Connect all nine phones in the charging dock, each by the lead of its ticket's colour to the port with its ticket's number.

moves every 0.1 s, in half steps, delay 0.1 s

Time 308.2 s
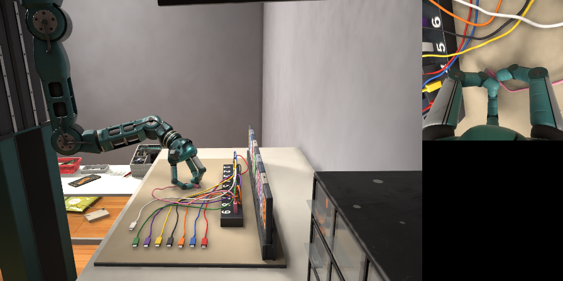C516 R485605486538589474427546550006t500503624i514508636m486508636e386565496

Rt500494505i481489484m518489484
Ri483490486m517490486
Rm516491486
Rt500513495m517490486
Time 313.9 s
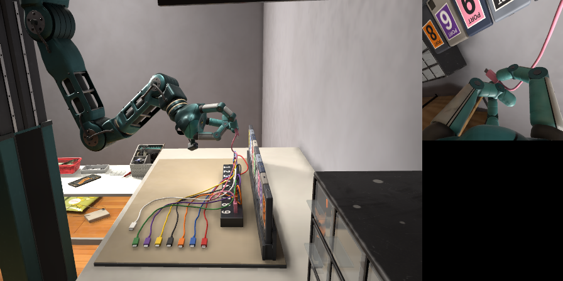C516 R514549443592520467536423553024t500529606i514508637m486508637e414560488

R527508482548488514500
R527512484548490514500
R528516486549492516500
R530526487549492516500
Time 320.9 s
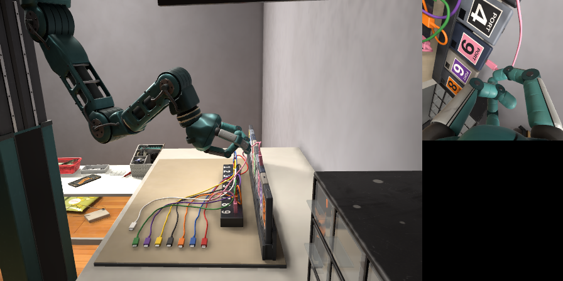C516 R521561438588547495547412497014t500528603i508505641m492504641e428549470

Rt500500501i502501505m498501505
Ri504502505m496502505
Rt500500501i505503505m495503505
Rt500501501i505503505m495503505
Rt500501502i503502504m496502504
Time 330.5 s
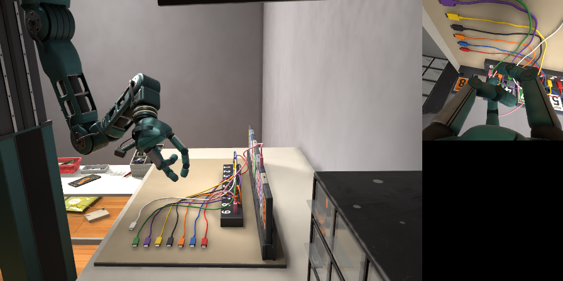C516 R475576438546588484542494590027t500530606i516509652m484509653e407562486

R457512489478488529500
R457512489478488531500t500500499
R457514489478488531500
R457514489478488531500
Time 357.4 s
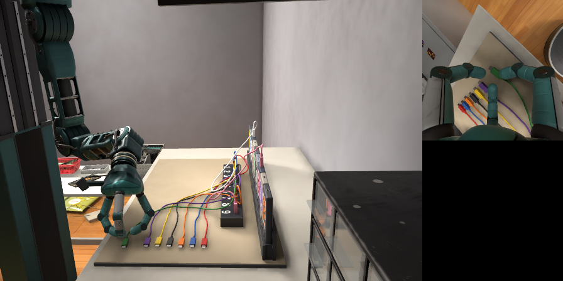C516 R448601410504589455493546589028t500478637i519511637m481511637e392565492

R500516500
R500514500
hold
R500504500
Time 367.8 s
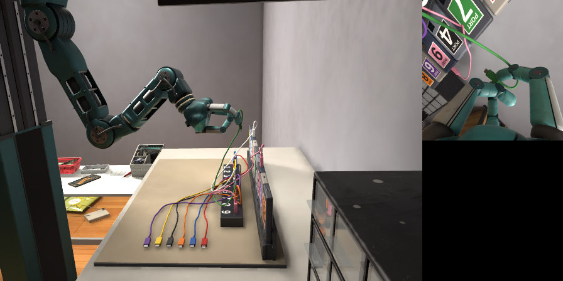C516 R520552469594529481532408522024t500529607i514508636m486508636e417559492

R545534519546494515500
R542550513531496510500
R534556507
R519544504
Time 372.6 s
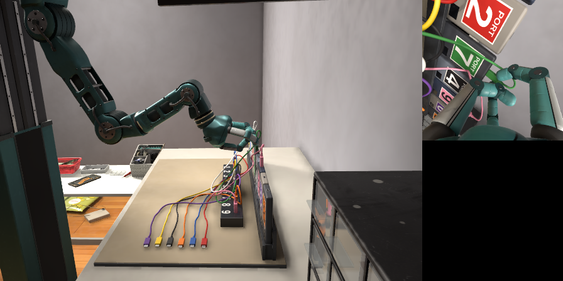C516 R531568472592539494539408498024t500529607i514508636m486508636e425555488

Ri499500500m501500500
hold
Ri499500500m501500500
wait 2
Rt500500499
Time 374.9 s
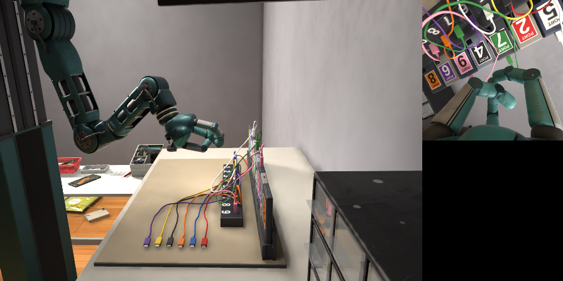C516 R505565462589546500539425553013t500527603i508504639m492504639e408562489

R483510467468484515500i498499500m502499500
R481512467467486517500t500501500i498499500m502499500
R478512466467486519500t500501501i498499500m502499500
R478514464470486521500t500501502i498499501m501499501
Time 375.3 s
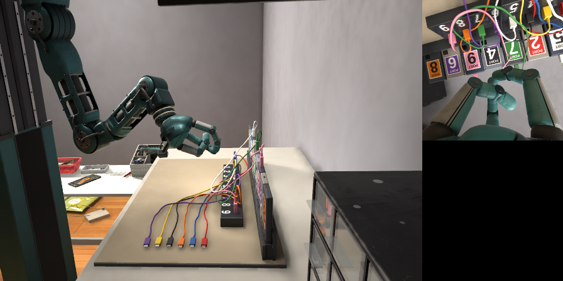C516 R501567455583556499539444573013t500528601i507504640m493504640e409561488

R477514462470486523500i499499501
R475514460470488523500t500499500m501500501
R473514461473488524500t500499500i500500501m500500501
R469516460473488526500i500500501m500500501
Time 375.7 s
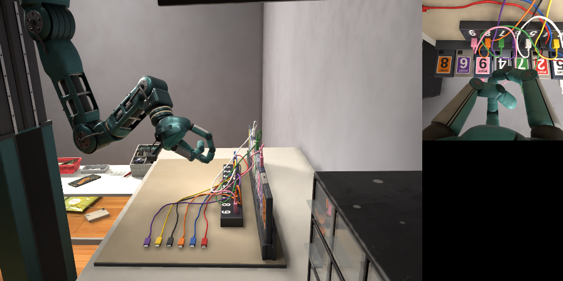C516 R496570448575566494538464585013t500529603i507504642m493504642e409561487

R469514460473488526500t500500499i500500501m500500501
R469514460473490528500i500500501m500500501
R466516458476490530500i500500501m500500501
R464514459476490530500i500500501m500500501
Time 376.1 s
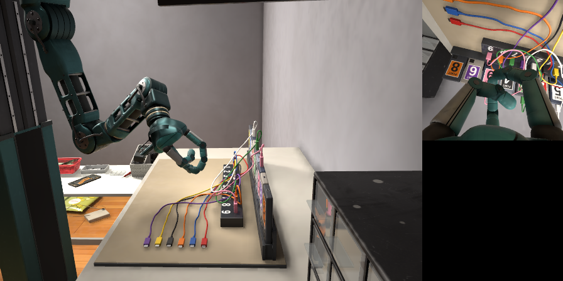C516 R489574439560579486534491593014t500528601i508505643m492505643e409561486

R462514459476492530500t500500501i501500501m499500501
R461514459476492532500t500501502i501500502m499500502
R461516459478492531500t500500501
R459514460481492533500t500499499i501501501m499501501
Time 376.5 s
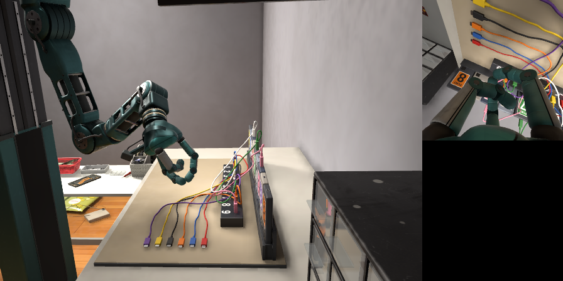C516 R480577430543587476528513595015t500528602i509505645m491505645e409561485

R459516460481494533500t500499500i501501502m499501502
R457518460481494533500t500499500
R457522462481494535500t500500499m499501502
R456528467481492535500i502501502m498501502
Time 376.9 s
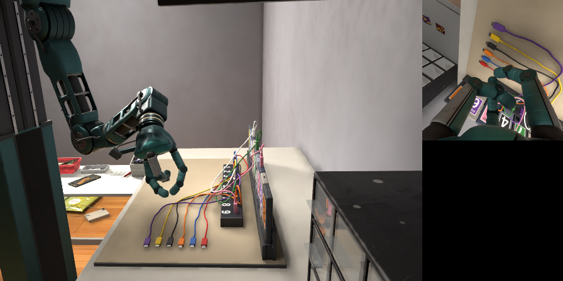C516 R471580422523591465517531593017t500527602i510506647m490506647e408561485

R456538469483492534500
R460558478487494527500t500500501m498501502
R469568488492494520500t500501501i502501501
R481550498496496511500t500501502i502501502m498501502
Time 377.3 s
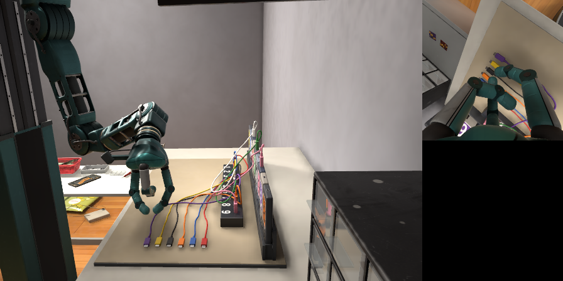C516 R462588415504590456504543590020t500528601i512507649m488507649e404562486

Rt500501502
R500502500m498501501
Rt500499499i501501501m498501501
R500502500t500500501i502501501m498501501
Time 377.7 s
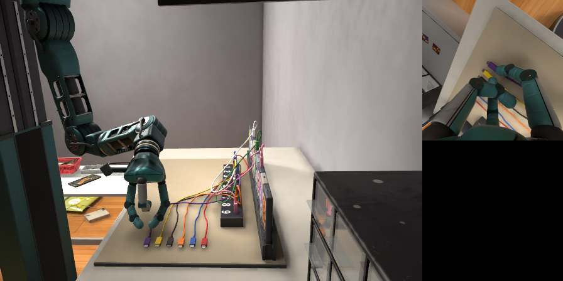C516 R459595415500589455500545589024t500529604i514508651m486508651e402563487

R500516500i502501501
R500530500498498500500t500501501i501501501
R500530500t500501501
R500522500t500501501
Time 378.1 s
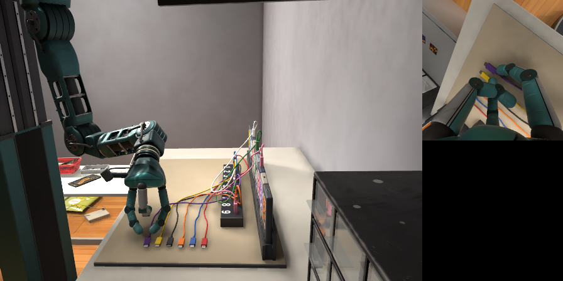C516 R459599415500589454499546589026t500529604i515509652m485509652e401563488

R502512500t500500502
R498506500
R490500500t500500501
R480500500
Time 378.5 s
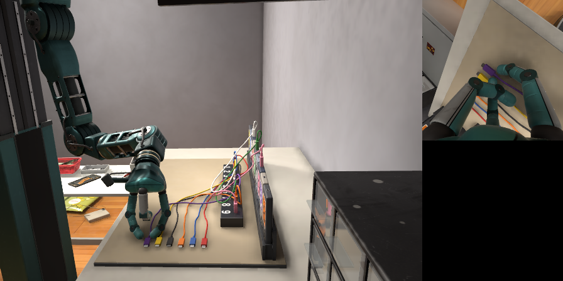C516 R459601415501589454499546589026t500529606i516509652m485509652e401563488

R475498499
R473500500
R475500499
R477500499
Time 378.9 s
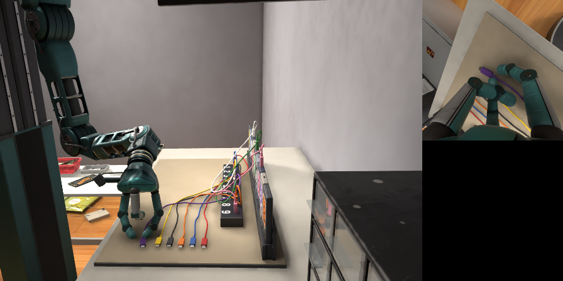C516 R454601415501589454499546589027t500530606i516509652m484509652e397564489

R487492499m500500501
R498486498
R510478500
R518472498
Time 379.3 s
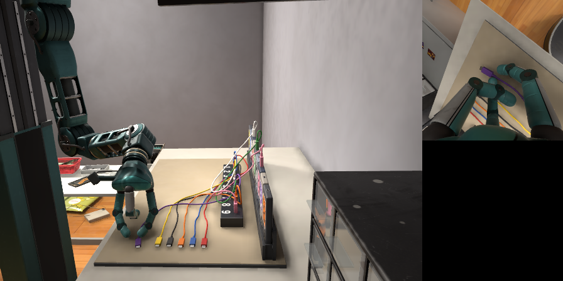C516 R452599415501589454499546589027t500530606i516509652m484509653e395564490

R514478499m500500499
hold
hold
hold
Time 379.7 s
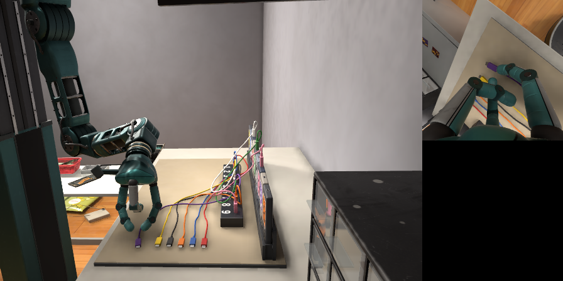C516 R454595414501589454499546589027t500530607i516509652m484509652e398564489

R501504496500494500500t500477520i505503487m495503487
R504508489500488500500t500449531
R503512485500484500500t500454525i505503488m496503488
R503512485500484500500t500472511i502501494m498501494
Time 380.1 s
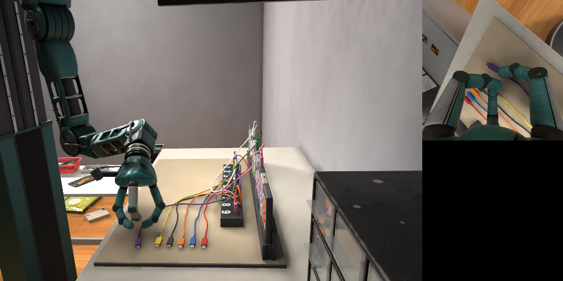C516 R455596413503589454494546589013t500497632i518510641m482510641e397564489

R501510485500484500500t500489502
R501510485500484500500t500496501
R502518491t500498500
R502526498
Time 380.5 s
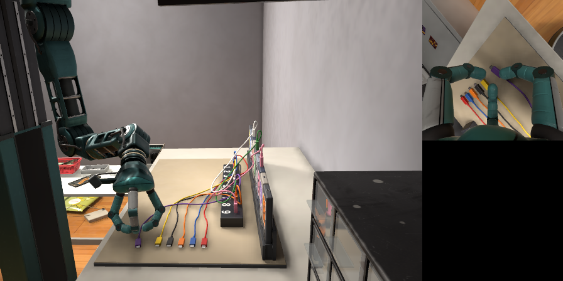C516 R455599410508589455484545588027t500478637i519511637m481511636e395564489

R500526500
R500522500
R500516500
R500514500
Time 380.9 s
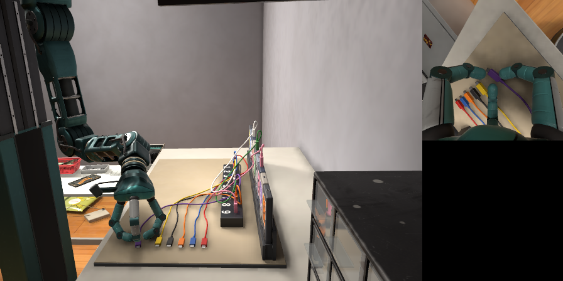C516 R456604410508589455484545588027t500478636i519511637m481511636e395564490

hold
hold
Rt500503500i498499500m502499500
Rt500509500i493496500m507496500
Rt500502499i498499499m502499499
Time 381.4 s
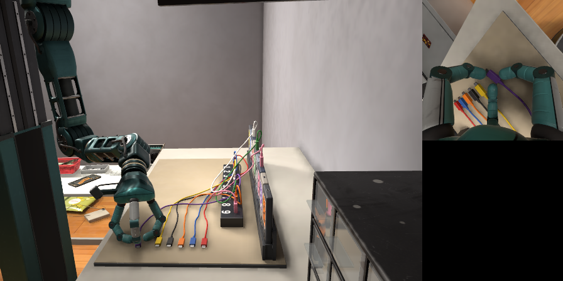C516 R456604410508589455484546588026t500479636i518511636m481511636e395564490

Rt500507495i490494493m510494493
Rt500514490i482489485m518490485
Rt500519487i477486479m523487479
Rt500513491
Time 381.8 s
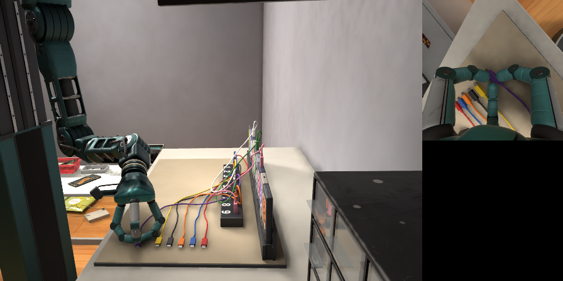C516 R456605410508589455484545588012t500489632i514508634m486508634e395564490

R500502500t500504498
Rt500499503
Rt500498504m524486479
Rt500499502
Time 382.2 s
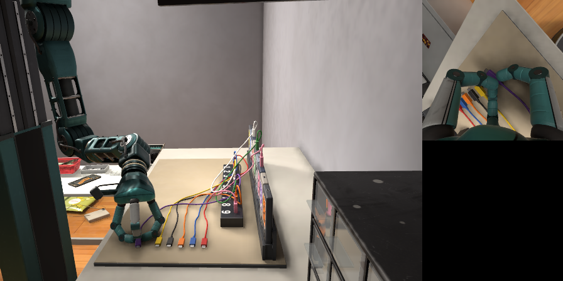C516 R456605410508589455484545588005t500500625i514508635m486508635e395564490

Rt500501500
Rt500500499m523487479
Rt500499500i478487480m522487480
Rt500498501i479488481m521488481
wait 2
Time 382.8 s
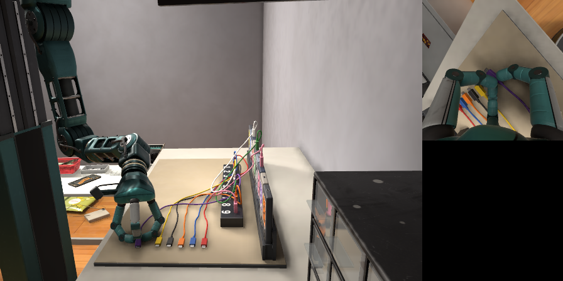C516 R456605410508589455484545588006t500499627i514508635m486508635e395564490

Ri478487480m521488480
Rt500501499m522487479
Ri478487479
hold
hold
Ri478487480m522487480
Rt500500501
hold
hold
Ri479488481m521488481
Rt500499500
Ri479488482m520488482
hold
hold
Rt500501499i478488480m521488480
Rm522487480
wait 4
Rt500499500m521488480
Rt500499501
Rm521488481
Rt500501500i478487479m522487479
Ri477487479
Rt500501499
Ri478487479
Rt500499500i478487480m522488480
Rt500499501i479488481m521488481
hold
Ri478487480m522488480
Rt500501500
hold
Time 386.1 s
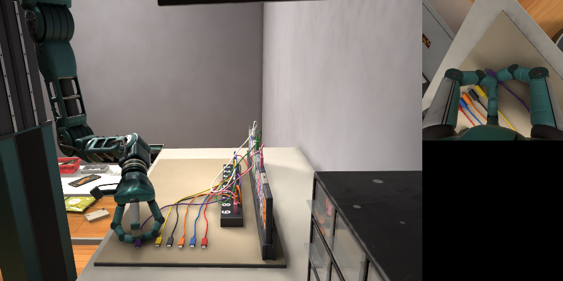C516 R456605410508589455484546588005t500499627i514508636m486508636e395564490

hold
Rt500499500i479488481m521488481
hold
Ri479488482m520488482
hold
Rt500513496i479488481m521488481
Rt500516494
Rt500516493
Rt500516489
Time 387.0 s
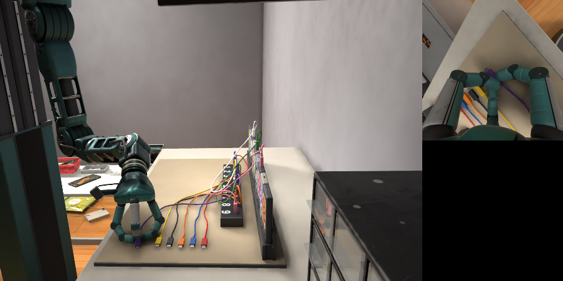C516 R456605410508589455484546588010t500508624i514508636m486508636e395564490

Rt500516486
Rt500512488
hold
hold
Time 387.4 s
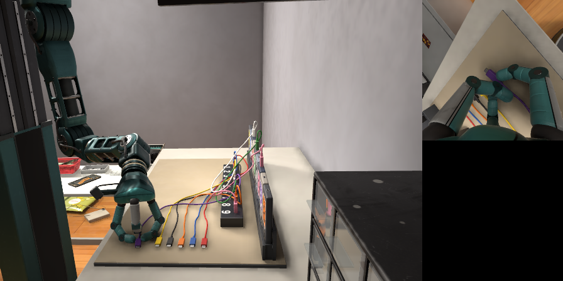C516 R456605410508589455484546588023t500527610i514508636m486508636e395564490

hold
hold
R502472500
R504440501500502498500
R513410501499504484500
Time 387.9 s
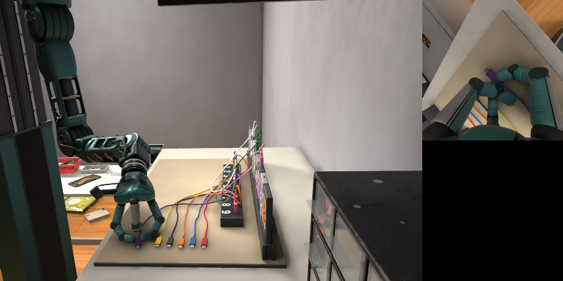C516 R456603410508589455484545588024t500529607i514508636m486508636e395564490

R519402504500506469500
R523406503501506457500
R526420505499506449500
R528436504498506445500
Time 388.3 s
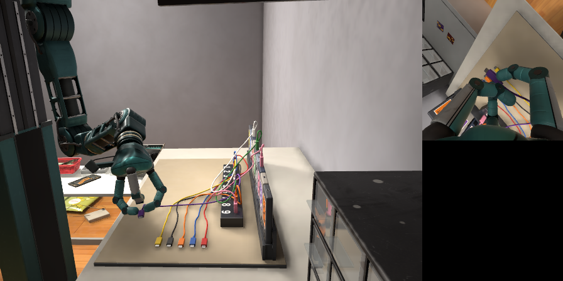C516 R460584411523586454496548588024t500529607i514508636m486508636e395564489

R528446504500504445500
R529452504500504445500
R530456506500504445500
R530460506500504445500
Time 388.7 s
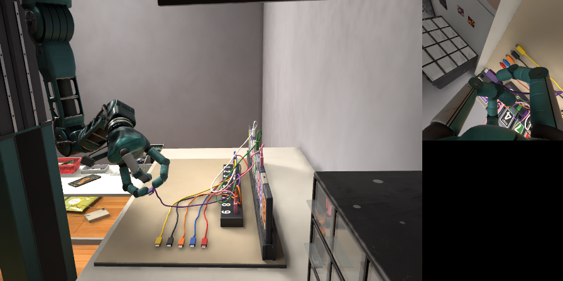C516 R466572411552571452518546587024t500529607i514508636m486508636e391565492

R529462504501502447500
R531466503501502447500
R534468505503504446500
R534472507509506445500
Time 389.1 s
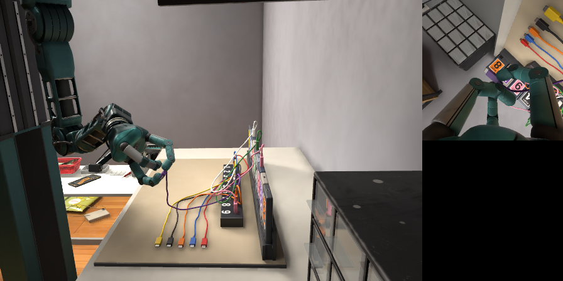C516 R473563412574547451535536587024t500529607i514508636m486508636e388565494

R534474505515508446500
R534476505519506447500
R536478505522504450500
R538480506524504452500
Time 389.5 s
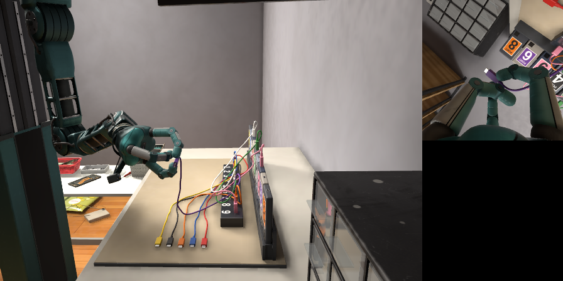C516 R480557413584520450549512587024t500529607i514508636m486508636e388565494

R538480506526502451500
R540482506529500453500
R542484505531496456500
R544486507537492461500
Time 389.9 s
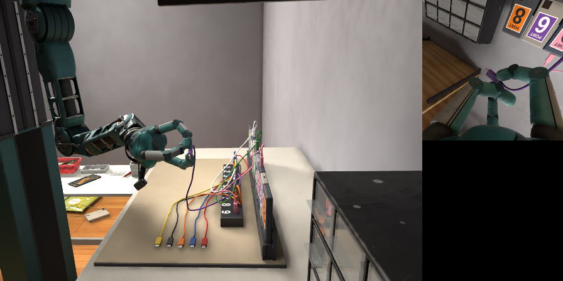C516 R488553414587499450549480585024t500529607i514508636m486508636e392565492

R546488506540490467500
R548488506544488478500
R550490505549484489500
R551492507551482501500
